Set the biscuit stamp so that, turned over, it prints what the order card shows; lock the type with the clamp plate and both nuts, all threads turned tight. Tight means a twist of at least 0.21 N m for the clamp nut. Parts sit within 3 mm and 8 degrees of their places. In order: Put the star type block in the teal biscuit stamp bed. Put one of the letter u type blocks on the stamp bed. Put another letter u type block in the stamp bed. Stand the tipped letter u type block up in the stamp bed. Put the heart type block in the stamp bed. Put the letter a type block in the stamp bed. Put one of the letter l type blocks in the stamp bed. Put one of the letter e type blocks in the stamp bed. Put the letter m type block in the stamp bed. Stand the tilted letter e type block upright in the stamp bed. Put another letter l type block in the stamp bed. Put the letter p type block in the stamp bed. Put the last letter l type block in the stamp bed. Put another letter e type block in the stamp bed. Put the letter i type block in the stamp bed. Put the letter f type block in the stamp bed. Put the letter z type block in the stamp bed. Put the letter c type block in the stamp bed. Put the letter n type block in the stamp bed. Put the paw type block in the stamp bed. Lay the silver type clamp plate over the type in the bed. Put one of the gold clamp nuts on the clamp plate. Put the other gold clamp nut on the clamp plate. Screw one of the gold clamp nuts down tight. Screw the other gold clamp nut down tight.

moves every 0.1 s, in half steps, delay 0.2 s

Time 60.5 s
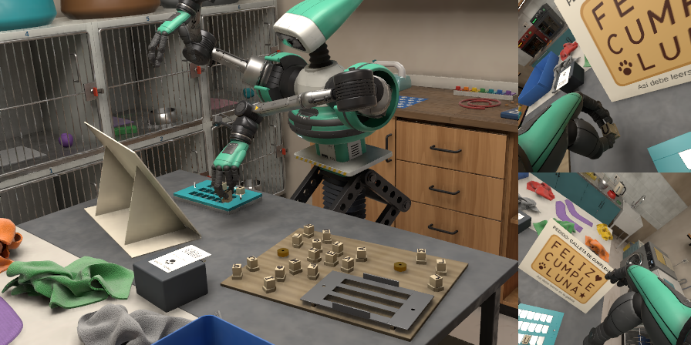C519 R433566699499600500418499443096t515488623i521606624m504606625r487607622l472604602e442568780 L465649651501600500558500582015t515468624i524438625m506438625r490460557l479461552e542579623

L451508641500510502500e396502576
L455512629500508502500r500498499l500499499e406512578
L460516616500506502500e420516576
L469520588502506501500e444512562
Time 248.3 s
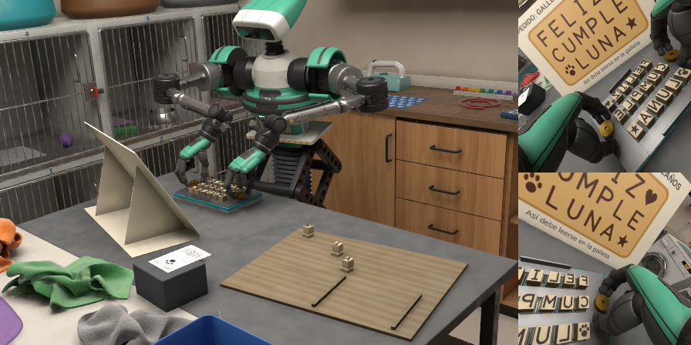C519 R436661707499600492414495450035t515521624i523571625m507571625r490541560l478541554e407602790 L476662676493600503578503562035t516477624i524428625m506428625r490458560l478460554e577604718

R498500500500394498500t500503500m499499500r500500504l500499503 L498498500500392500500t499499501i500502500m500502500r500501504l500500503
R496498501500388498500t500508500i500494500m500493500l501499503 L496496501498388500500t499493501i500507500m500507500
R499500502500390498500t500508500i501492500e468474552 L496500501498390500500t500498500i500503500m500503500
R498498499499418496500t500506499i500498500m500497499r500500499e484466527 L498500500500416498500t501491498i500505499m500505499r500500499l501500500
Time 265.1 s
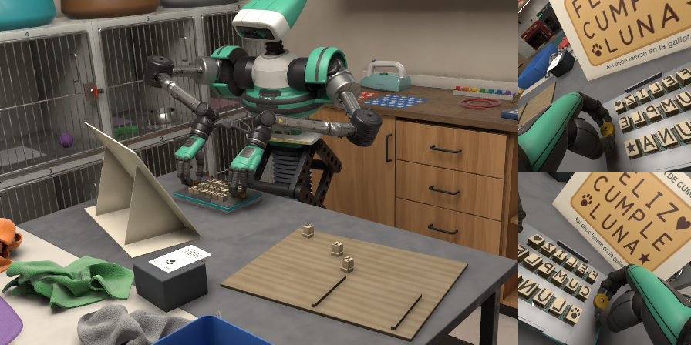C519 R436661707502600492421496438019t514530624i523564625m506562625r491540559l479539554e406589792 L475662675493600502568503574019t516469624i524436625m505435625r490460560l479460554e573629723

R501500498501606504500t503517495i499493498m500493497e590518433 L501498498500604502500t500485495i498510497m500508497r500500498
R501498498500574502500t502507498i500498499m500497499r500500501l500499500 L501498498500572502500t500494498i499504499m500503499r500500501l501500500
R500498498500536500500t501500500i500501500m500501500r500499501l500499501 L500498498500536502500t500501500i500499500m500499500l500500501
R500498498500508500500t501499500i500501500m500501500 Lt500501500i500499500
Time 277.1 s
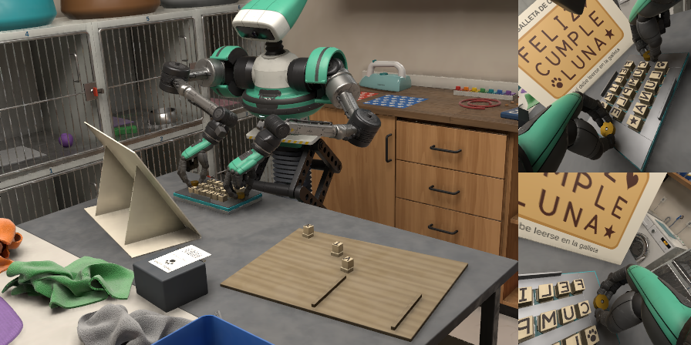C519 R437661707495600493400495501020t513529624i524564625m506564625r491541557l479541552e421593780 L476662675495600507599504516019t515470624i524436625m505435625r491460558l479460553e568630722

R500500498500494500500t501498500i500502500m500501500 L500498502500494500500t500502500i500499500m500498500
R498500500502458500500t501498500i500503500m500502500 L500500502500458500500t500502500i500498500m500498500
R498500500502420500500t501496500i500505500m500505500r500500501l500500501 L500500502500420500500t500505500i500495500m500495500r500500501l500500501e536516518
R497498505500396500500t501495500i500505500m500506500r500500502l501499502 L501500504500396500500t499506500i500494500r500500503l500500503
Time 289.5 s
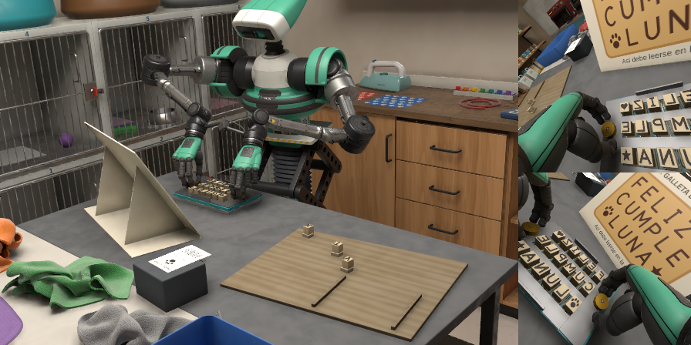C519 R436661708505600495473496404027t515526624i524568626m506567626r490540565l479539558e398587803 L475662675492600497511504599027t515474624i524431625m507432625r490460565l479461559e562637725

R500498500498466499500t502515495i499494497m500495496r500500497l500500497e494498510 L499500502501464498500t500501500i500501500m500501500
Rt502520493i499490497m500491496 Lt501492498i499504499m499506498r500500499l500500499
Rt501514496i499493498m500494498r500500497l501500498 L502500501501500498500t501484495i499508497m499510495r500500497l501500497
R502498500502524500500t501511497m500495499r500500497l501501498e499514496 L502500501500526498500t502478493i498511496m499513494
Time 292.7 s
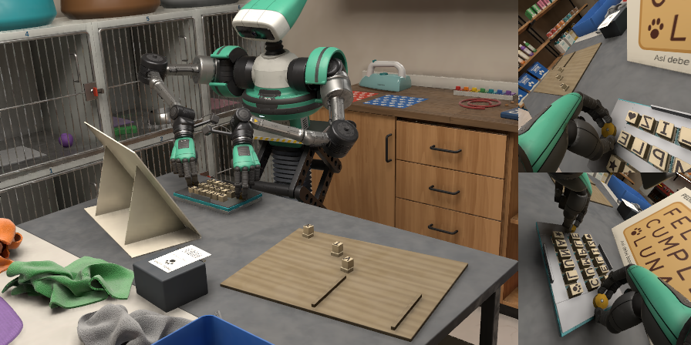C519 R436661707507600496494497400020t515531623i524566625m506565624r490541563l478540557e396589805 L475662675494600495490504599019t516470624i524436625m506436625r490460563l479460557e555639725

R504500499500608502500t502517495i498490498m499491497l501501498 L504500499500608500500t500482494i498510497m500509496l500500498
R503500497499614502500i498490497r500500497l500500498 L504500499500614500500t500480493i498512496m500511495r500500497l500500498
R503500497499616502500t504520493i498489497m500490496l500500498 L504500499500614502500r500499497l500499498
R501500498500614502500r500501497l500500498 L503500497500612502500l500499498
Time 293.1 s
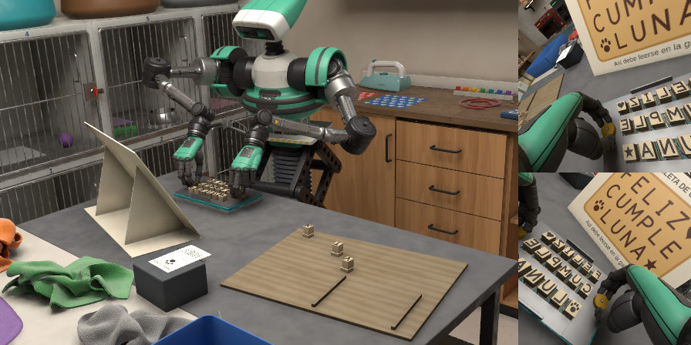C519 R436661707503600492431496428019t513530623i524565625m506564624r490541561l479540555e403590795 L476662675493600501557503582019t516469624i524436625m506435625r490460560l479460554e569636725

R501500498502614501500 L501500498500612502500t499482494r500499498l500499498
R501500498503598503500t506513497i499495499m500494498r500500499 L501498498500598502500t500489497i499507498m500507498r500500499l500500499
R501500498501560504500t501503500i500499500m500499500r500499501l500500501 L502498500500560502500t500498500i500501500m500501500r500500501l500501501
R500500498500524502500t500499500i500501500m500501500 L502498500500524502500t501501500i500499500m500499500
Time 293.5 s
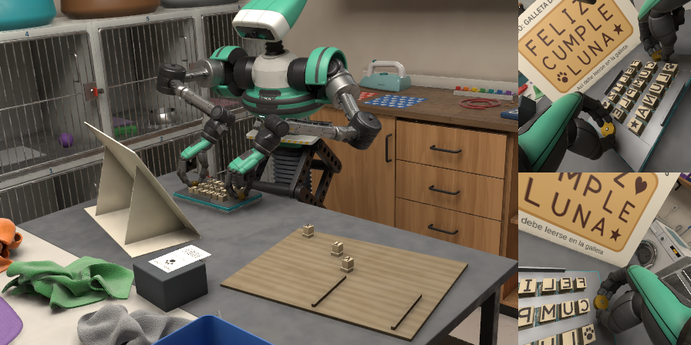C519 R437661707496600493400496494019t511530623i524563625m506564625r490541558l478540553e419595781 L476662675495600506597503522019t515469624i524436625m506435625r490459558l478459552e568632723

R500500500500504500500i500502500m500501500 L500500502500504500500t500501500i500498500m500499500r500500501
R500500500500482500500t501499500i500503500m500502500 L500500502500482500500t500502500i500499500m500499500
R500500500500442500500t501499500i500503500m500503500 L500500502500442500500t500503500i500498500m500498500
R497498503500408498500t502495500i500505500m500505500r500500502l500500502 L502500501500408500500t499506500i500494500m500494500r500500502l501500502
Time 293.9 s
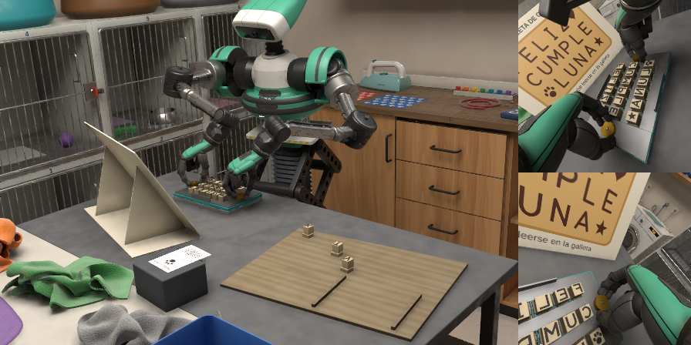C519 R437661707495600493400495500024t510527624i524566625m506566625r490540559l478540554e421596780 L476662675495600506599504516023t516471624i524433626m506433626r490459559l478460553e567632723

R497498505500392498500t504494500 L499498504500392500500i499494499m500494499r500500503
R497498505500388498500i500503500m500503500l500500503e420474576 L497498505500388500500t499504500i499495499m500497499r500500504l500500502
R497500503500386500500t502498500i500502500r500500502 L495498503500386500500t500502500i499499500m501500500r500500504l500500502
R497498503500386498500t501504500i500498500m500497500r500500505l501499504 L496498501500386500500t500497500i500504500m500503500r500500504l500501504
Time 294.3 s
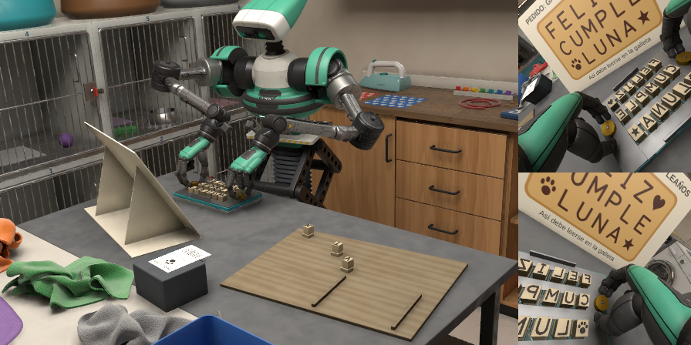C519 R437661707500600492417496445033t513522624i524570625m506571625r490540561l478540555e410592788 L476662675493600502573503568034t515476624i524428625m506427625r490460561l479460555e572633725

R497500503500392498500t501510500i500492500m500492500 L496498501500392500500t500495500i500510500m500508500r500500503
R497498503500400498500t501502500i499500500m500499500e474476544 L497498503500400500500t500495500i500511500m500511500e412510496
R496496499498426499500t501508499i499497500m500497499r500500499l500500499e495462520 L497500503500426498500i500505500m500504500
R500496498498460499500t501513496i499493498m500494497r500500497l500500497 L499500502500460498500t500497500i500499500m500505500
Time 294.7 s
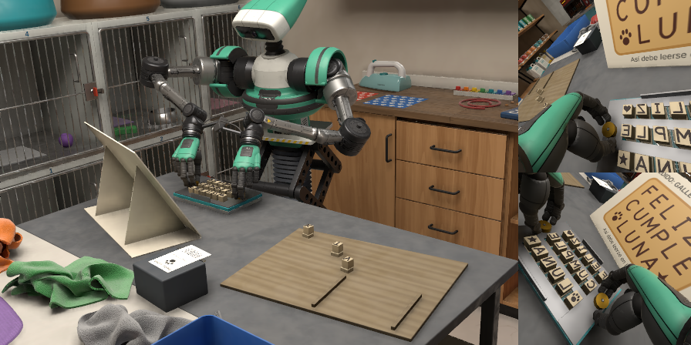C519 R436661708505600496486497401025t515528624i524568626m506567625r490540566l479539560e397588804 L475662675493600496498504600024t515473624i524434625m506434625r490460566l478461559e558638725

Rt502519494i499489497m500490496l501500497 Lt500500501i500499500m500500499
R502498500500500498500r500500497l501501497 L502500501501500498500t500493498i499506499m500505498r500500499l501500499
R502498501502526500500t502518494i499490497m499491497r500500497e501508496 L502500501501526498500t501485495i499511497m500509496r500500497l501500497
R502498501502560500500l500500498 L502500500500560500500t501482494i499512497m499511496
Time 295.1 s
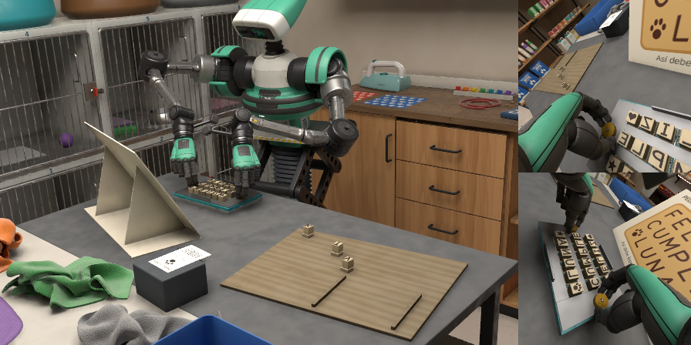C519 R436661707507600496503496400020t515531623i524566625m506565624r490540563l479540557e397585805 L475662675494600494481505598022t515472625i524435626m506434625r490460566l478461559e553638725

R504498501500586502500r500500497l500500498 L504498501500586500500r500500497
R504498499499602502500l500500498 L504498501500604500500t501481494i498511497m499511496r500500497l501499498
R501498498499612502500 L504498499500612500500t500480493i498512496m500511496l501499498
R500498498499616502500t506517495r500501498l500501498 L504498499500614502500r500500497l500500498
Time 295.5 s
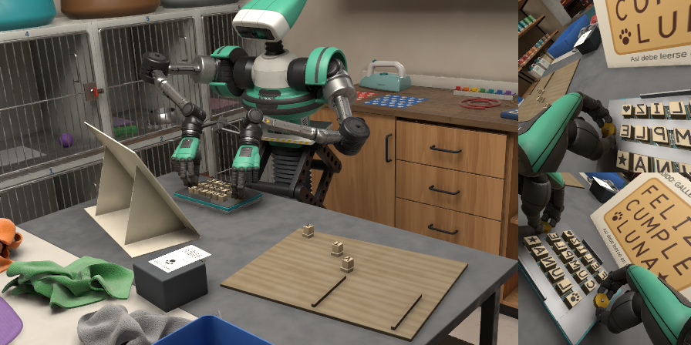C519 R436661708505600494462497408018t513532623i525566625m505564624r490540560l479540554e399586802 L475662675493600497523504597019t517470624i525436626m506436625r490460563l479461556e562637725

R503498497500614502500 L502498500500614502500t498481494i498513496r500500497l500500498
R505498495500612502500t509518494m501496499l500501498 L502498500500614502500
R504498493500608502500t512518494i498491498r499501499 L502498500500608502500t496482494r500499497l500499498
R504498493500574500500t515517494m500499500 L500498500501574504500
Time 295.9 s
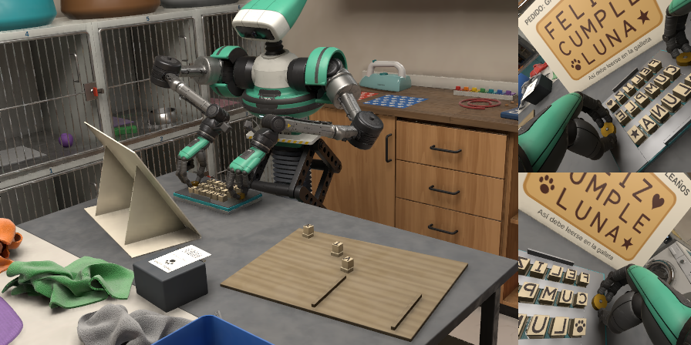C519 R436661708498600493404496471014t507533622i524564624m506559622r490541557l478541552e414589785 L476662675495600504589503545019t519469624i525435626m505436625r490460559l479460553e571632724

R504498493t517516495r500501499 L499498502503536503500t496484495l500499498
Rt511516496i498490498m499493498r500502499 L499498504
Ri498489497m500493498 Lt496485495i497513496m501509497r499499499l500499499
Rt510515496i498488497m500493498 Lt495485495i497512496m501508497
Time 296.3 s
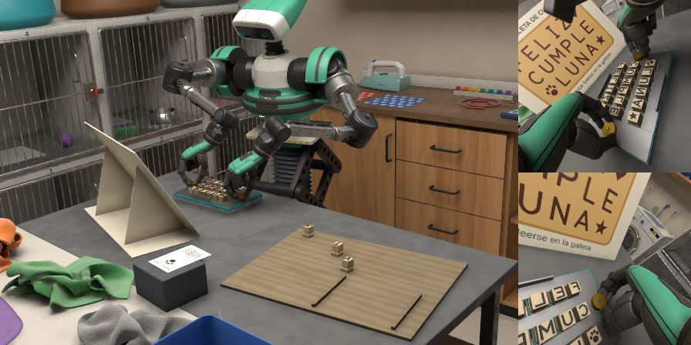C519 R436661708495600494400495503010t506537621i524565625m506559623r490542556l478541551e422592780 L476662674495600506599504513018t518469624i525436626m505437625r491459557l478459551e567631722

Rt510513497m500495499 Lt495486495m501507497r499498499
R503498495500500498500t510510498i498489498m500497500
Rt509506499i499491498m500499500 Lt495486495i498511496m501506497
Rt509505499i499492498m501500500 L499498504500500500500t497492498i499506498m501503499
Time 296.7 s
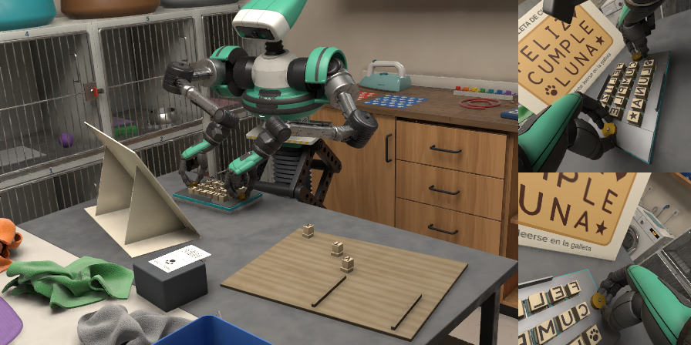C519 R436661707495600494400495503008t506538622i524565626m505556623r490543556l478541551e422592779 L476662674495600506599504514018t517470624i524436626m505438625r490457556l478458551e567631722

Rt509498501i499497499m501506501r500500503l501499503 L503496505500498500500t500499500i500501500m500500501r500501500
R503498495500496498500t508488502i499504499m501513502r500497505 L505496505500498500500t500501500i500499500m500499500
R503498495500486498500t507485502i500507499m500515502r500498506l500498505 L503498503502496500500t500501500i500498500m500498500
R501498498500470500500t508486501i499507499l500499503 L501500504502478500500t500502500i500498500m500498499
R499500502500452500500t503493500r500500503 L501500504502438500500t500503500i500498500m500498500
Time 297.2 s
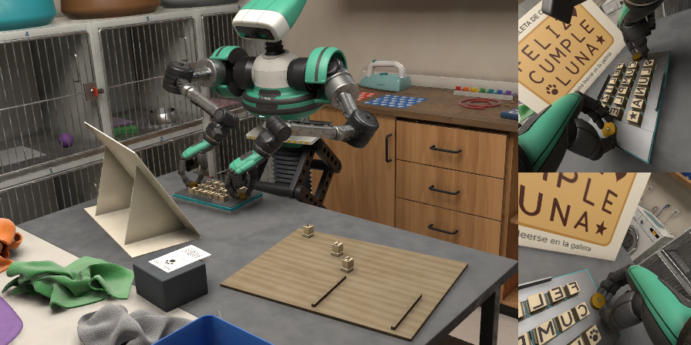C519 R436661707495600493400495501022t511530624i524568626m507565625r490541560l479540554e422592780 L477662675495600506599504515021t518472624i525434626m505437626r490458556l478458551e568631723

R496500501500436498500t501498500i499501500r500500502l500500502 L501498506500404500500t499507500i499493500m500492500r500500503l500501501e530522519
R496500501500422498500r500500502 L500496506498388500500t499505500i499494499m501492500r500501504l501502505
R496500501501412498500r500500502 L497498503500384500500t498503500i499496499m501495500r500501508l500501504
R496500499500408498500r500500502l501500502e437484562 L496498501500384500500i500500499m501499500r500501506l501502504
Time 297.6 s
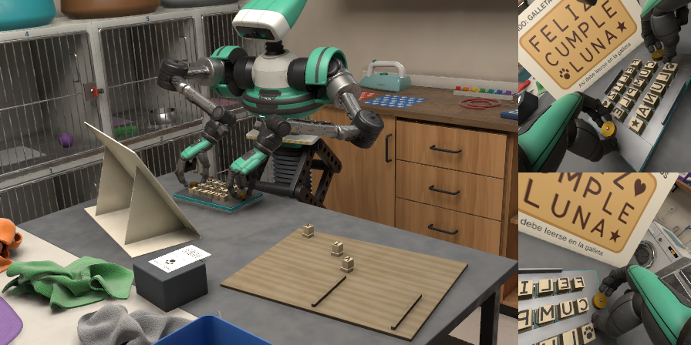C519 R436661706498600492406495466037t516521624i523573625m506573626r490541564l478539557e413589786 L477662675493600504581503558031t517476624i524429626m505431625r490458557l478459551e573634726

R496500499500410498500 L496500501500382500500t499495500i500506500m501505500r500501506l501501505
R496500499500418498500r500499501 L496498501498382500500t499493500i500511500m501510500
R498498499500430498500 L497498503500398498500t500493500i500508500m500504500l500500503
R498498499500446498500 L497498503500438498500t500495499i499501500m500502499r500500499
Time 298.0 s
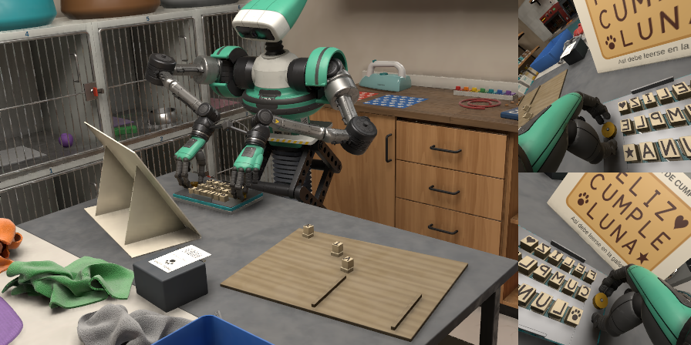C519 R436661706503600493443496418037t515521624i523572625m506573626r490541566l479539559e401587798 L476662675492600497514504599030t515476624i524430625m506431625r490460565l479461558e560639726

R498498499498466499500 Lt501489497i499501499m500504498r500500497l500500498
R500498500498484500500 Lt502482494i499506497m500510495
L504498499501518498500t502482494i499508497m499511495r500500497l501499497
L504498499501560498500t501481494i499508498m499512496r500500497l501499497
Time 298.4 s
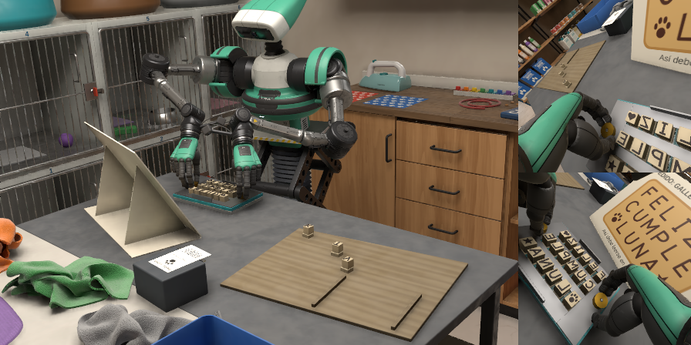C519 R435661706505600494474495404037t515521624i523572625m506573626r490540566l479539559e398587803 L476662675494600494477504597021t515470624i523435625m507434625r490460564l479461558e552640726

R500500500 L504498499500598500500r500500497
L506500499500616502500r500500497l500500498e599478501
L506500499500618502500t496482494m500509497r500500497l500500498
L504502499500618500500
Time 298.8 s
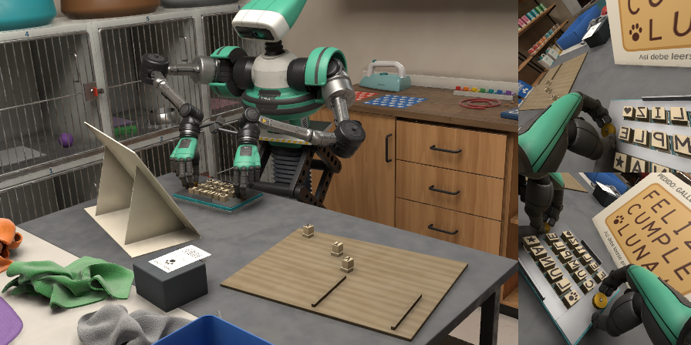C519 R435661706505600494474495403037t515521624i523572625m506573626r490540566l479539559e398587803 L476661675493600498522504597017t520468624i523436624m505436624r490460561l479460555e565638726

L503508497500618500500t496485494i499506498m500510496r500499498l500499498
L501510496500616502500
L501508496500602502500
L501508498500562502500r500499498l500499498
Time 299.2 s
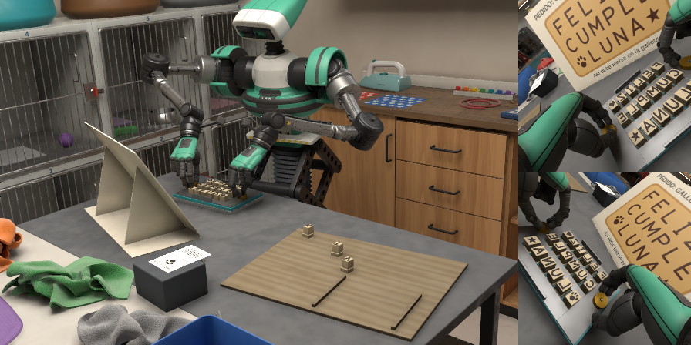C519 R435661706505600494474495403037t515521624i523572625m506573626r490540566l479539559e398587803 L477661675494600504586503551010t523463622i523440624m505437625r490460558l478459553e571633724

hold
L502506501500506500500
Lt490487496i500505499m501508497r500498499
hold
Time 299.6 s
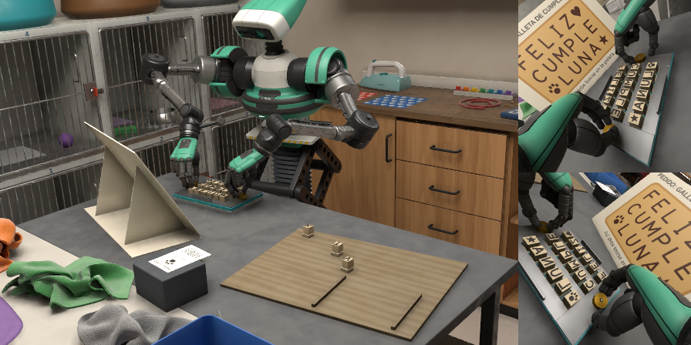C519 R435661706505600494474495403037t515521624i523572625m506573626r490540566l479539559e398587803 L476661675494600506598504518008t528462621i522439623m505438624r490459556l478458551e568632723

Lt492488496
L502502501t491493497i500503499m501505497r499500501l500500501
L502496501t490504501i500496501m501498500r500501504l501503503
L502492501t488515502i501490501m501492500r500502508l501502505
L502490501t491518503i501489502m501490501r500501505l501502507
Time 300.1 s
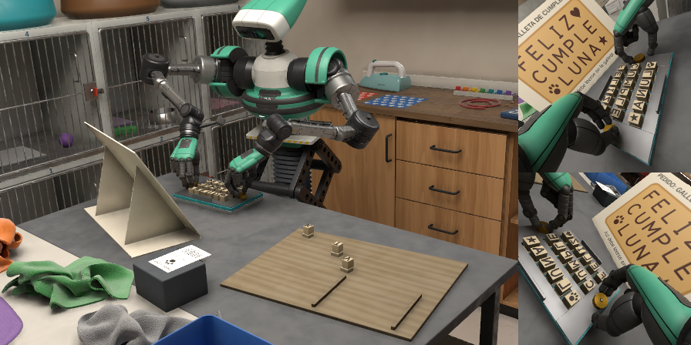C519 R435661706505600494474495403037t515521624i523572625m506573626r490540566l479539559e398587803 L477661675495600506598504517009t527462622i523439624m505437624r490458557l478459552e568632723

L500492502t494514502
L498492500t497506501r500500502
L498488500t498501500m500499500l500500502
L500486500r500500502
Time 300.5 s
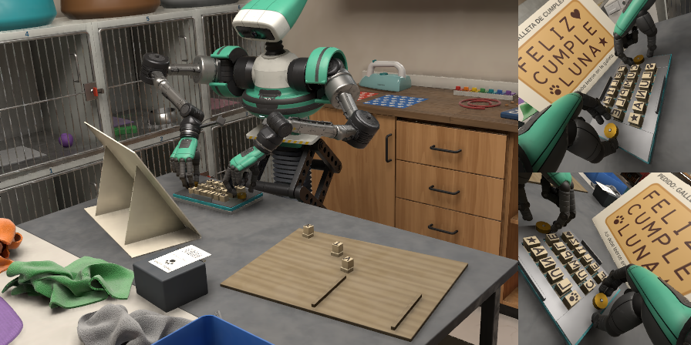C519 R436661706505600494474495403037t515521624i523572625m506573626r490540566l479539559e398587803 L477659675495600506599504517036t516479625i524428626m506427625r490459563l479461558e568631723

R502500500 L500488502500492500500r500500502
L500494502500478500500
R502500501502500500500 L500500502500458500500r500501501
L502504501502438500500r500501501
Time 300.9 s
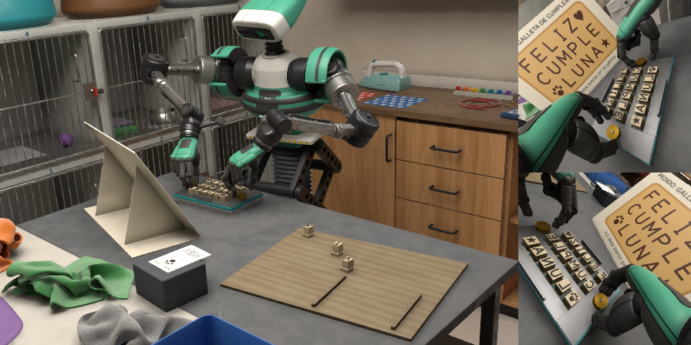C519 R436661706505600494474495403037t515521624i523572625m506573626r490540566l479539559e398587802 L477657675494600506597504523036t515479625i524428626m506427625r490459565l479461560e569631723

R502498500 L501504504502418500500
L499506504500406500500
L499504502498404500500
L499504502500410500500
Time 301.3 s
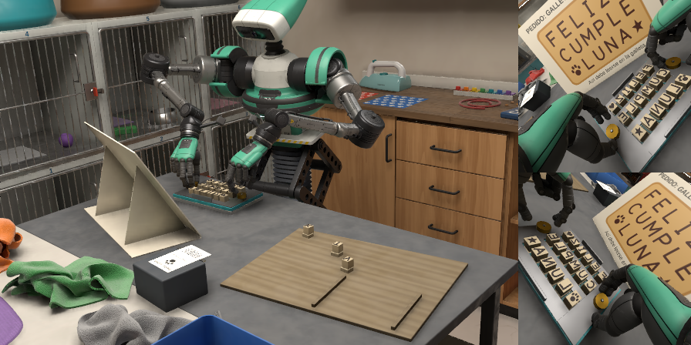C519 R436661706505600495474496403037t515521624i523572625m506573626r490540566l479539559e398587802 L477658675493600503573503568036t515479625i524428626m506427625r490460566l479461560e573632725

L499502502500426500500
L499502502500446500500
L500500502500468500500
L500500500
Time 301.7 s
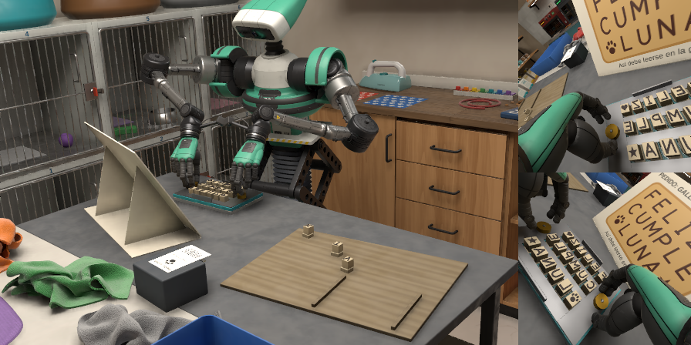C519 R436661706505600495474496403037t515521624i523572625m506573626r490540566l479539559e398587802 L477658676492600498529504596036t515479625i524428626m506427625r490460566l479461560e566636725

hold
hold
hold
hold
hold
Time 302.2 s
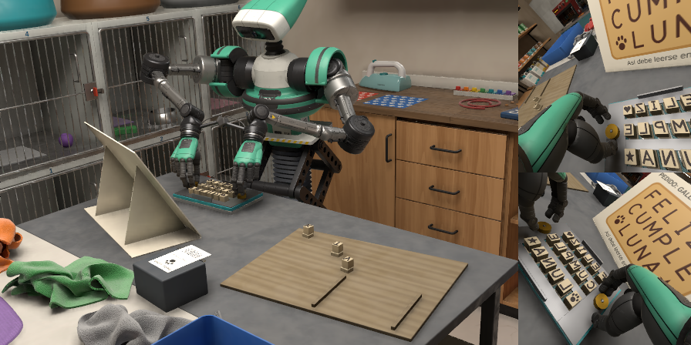C519 R436661706505600495474496403037t515521624i523572625m506573626r490540566l479539559e398587802 L477658675492600498524504597036t515479625i524428626m506427625r490460566l479461560e565636725

L500502502
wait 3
R502500500498498499500 L500514500
R504500499t500502500i500498500m500496499 L500524500500500498500t500497500i500505500m500502500
Rt500508500i500493500m500491499 L500522500t500491500i500510500m500508500
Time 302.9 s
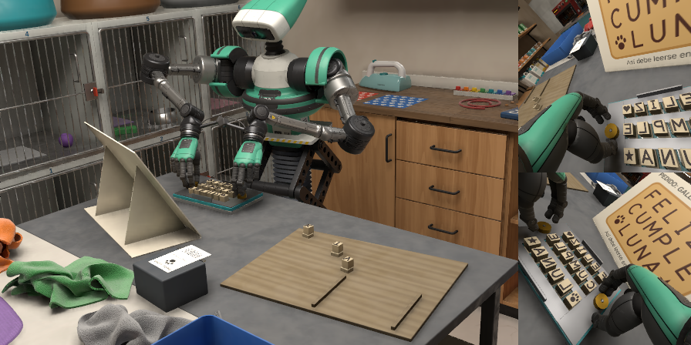C519 R436661706505600495474496403037t515521624i523572625m506573626r490540566l479539559e398587802 L477659676492600497524504597036t515479625i524428626m506427625r490460566l479461560e565636725

R502498500500498500500t500511500i500489500m500488500 Lt500488500i500512499m500512500
Rt499511500i500489500m500490500 Lt500490500i500507499m500511500
Rt500501499i500501500m500500499 Lt500494498i499506498m500500499r500500499l500500499
Rt501513495i499498498m500495496r500501498l500500498 Lt502482493i497511496m500503496r500500497l500500497
